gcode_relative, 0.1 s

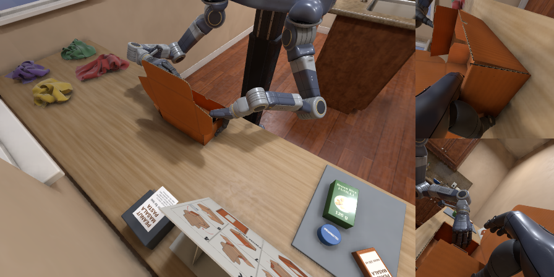R 478 -138 154, 5 71 -71, 4 71 71, 95, tips 15 -9 124, 21 101 126, 4 102 125, -12 102 122, -28 100 105. L 505 101 19, 51 -6 -86, 4 100 -5, 3, tips 15 -31 124, 21 -49 123, 5 -50 125, -12 -51 121, -28 -51 109. Base. Camera 922 412 638, -47 -39 -79, -61 79 -2

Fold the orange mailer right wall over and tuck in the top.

T1 G91 G1 X0.0 Y-14.8 Z-13.4 A0.7 B0.1 C-0.1 S95.6
T2 G91 G1 X0.0 Y0.0 Z0.0 A0.0 B0.0 C0.0 S0.4
